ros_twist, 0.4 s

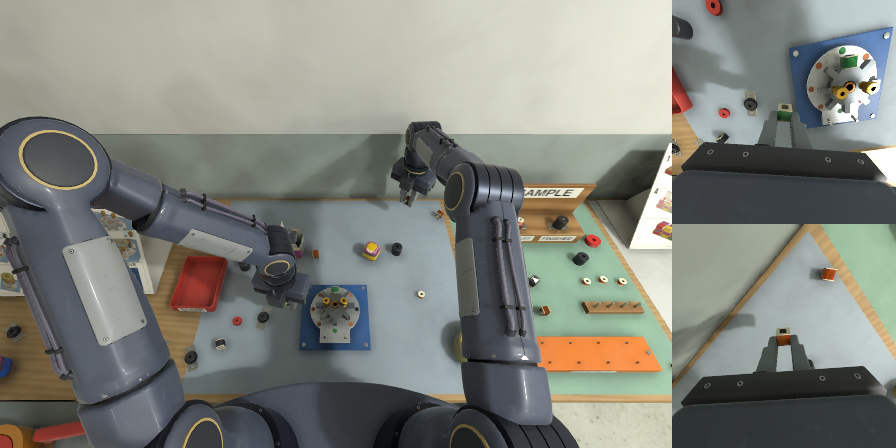R 678 -206 894, 0 0 -100, -63 -77 0, 18. L 359 112 895, 1 0 -100, -26 -96 -1, 18. Base. Head 0 52. Camera 49 0 1590, 61 0 -79, 0 -100 0

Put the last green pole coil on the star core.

right_twist: {linear: {x: 0.000, y: -0.001, z: 0.000}, angular: {x: 0.00, y: 0.00, z: 0.00}}
right_gripper: {position: 0.010}
left_twist: {linear: {x: -0.105, y: -0.221, z: -0.015}, angular: {x: 0.00, y: 0.00, z: 0.52}}
left_gripper: {position: 0.010}
cmd_vel: {linear: {x: 0.000, y: 0.000}, angular: {z: 0.000}}
head: {pan: 0.00, tilt: 0.00}
